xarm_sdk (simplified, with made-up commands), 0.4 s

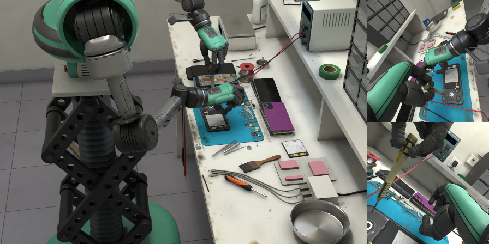R 427 52 814, 60 12 -79, 77 16 62, 15, tips 17 26 106, 17 68 108, 7 44 74, -10 40 66, -21 39 59. L 360 150 903, 3 -13 -99, -50 86 -13, 7, tips 15 -36 124, 24 -57 125, 6 -58 124, -10 -42 59, -21 -41 54. Base. Camera 75 -1509 1888, 9 81 -58, 99 -12 -1
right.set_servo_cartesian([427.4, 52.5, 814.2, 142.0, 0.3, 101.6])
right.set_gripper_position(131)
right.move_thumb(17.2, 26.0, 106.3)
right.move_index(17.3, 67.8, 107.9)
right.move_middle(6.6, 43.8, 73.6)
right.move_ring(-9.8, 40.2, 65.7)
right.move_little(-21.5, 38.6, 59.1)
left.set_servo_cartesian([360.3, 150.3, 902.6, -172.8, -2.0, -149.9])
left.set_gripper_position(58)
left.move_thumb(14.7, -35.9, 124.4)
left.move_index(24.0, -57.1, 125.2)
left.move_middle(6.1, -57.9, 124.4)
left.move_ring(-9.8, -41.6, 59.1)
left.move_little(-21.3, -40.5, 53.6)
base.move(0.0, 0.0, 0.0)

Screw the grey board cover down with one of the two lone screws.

right.set_servo_cartesian([427.3, 52.3, 814.2, 142.0, 0.3, 101.6])
right.set_gripper_position(133)
right.move_thumb(17.3, 25.1, 106.6)
right.move_index(16.9, 68.1, 107.8)
right.move_middle(6.6, 43.8, 73.7)
right.move_ring(-9.9, 40.2, 65.8)
right.move_little(-21.2, 38.6, 59.2)
left.set_servo_cartesian([361.7, 138.4, 903.8, -176.8, -0.7, -115.6])
left.set_gripper_position(0)
left.move_thumb(16.7, -38.9, 123.4)
left.move_index(23.2, -53.7, 124.2)
left.move_middle(6.1, -57.2, 123.9)
left.move_ring(-10.0, -41.6, 58.9)
left.move_little(-20.9, -40.5, 53.6)
base.move(-0.1, 0.0, 0.0)
